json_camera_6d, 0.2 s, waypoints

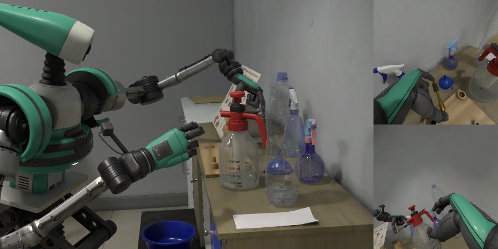R 1 28 1172, 43 -11 90, 78 -47 -42, 41, tips 15 18 125, 23 73 126, 6 74 125, -10 40 66, -22 39 59. L 198 -37 1556, -12 98 -18, -97 -7 24, 60, tips 15 3 124, 15 -99 125, 6 -45 63, -10 -43 56, -22 -42 51. Base. Camera 1331, -5 -98 -21
{"right": {"position": [0.001, 0.028, 1.172], "rotation": [-0.464, -0.878, 0.117, 0.777, -0.467, -0.422], "gripper": 0.041, "thumb": [0.015, 0.018, 0.125], "index": [0.023, 0.073, 0.126], "middle": [0.006, 0.074, 0.125], "ring": [-0.010, 0.040, 0.066], "little": [-0.022, 0.039, 0.059]}, "left": {"position": [0.198, -0.037, 1.556], "rotation": [-0.220, -0.198, -0.955, -0.969, -0.072, 0.238], "gripper": 0.060, "thumb": [0.015, 0.003, 0.124], "index": [0.015, -0.099, 0.125], "middle": [0.006, -0.045, 0.063], "ring": [-0.010, -0.043, 0.056], "little": [-0.022, -0.042, 0.051]}, "base": [0.000, 0.000, 0.000]}

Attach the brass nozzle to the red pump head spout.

{"right": {"position": [0.008, 0.016, 1.220], "rotation": [-0.563, -0.796, 0.222, 0.697, -0.602, -0.389], "gripper": 0.032, "thumb": [0.016, 0.027, 0.123], "index": [0.023, 0.066, 0.124], "middle": [0.006, 0.067, 0.123], "ring": [-0.010, 0.041, 0.064], "little": [-0.022, 0.039, 0.058]}, "left": {"position": [0.176, -0.039, 1.554], "rotation": [-0.271, -0.322, -0.907, -0.943, -0.098, 0.317], "gripper": 0.045, "thumb": [0.015, -0.011, 0.125], "index": [0.015, -0.087, 0.127], "middle": [0.006, -0.045, 0.062], "ring": [-0.010, -0.044, 0.056], "little": [-0.021, -0.042, 0.051]}, "base": [0.000, 0.000, 0.000]}
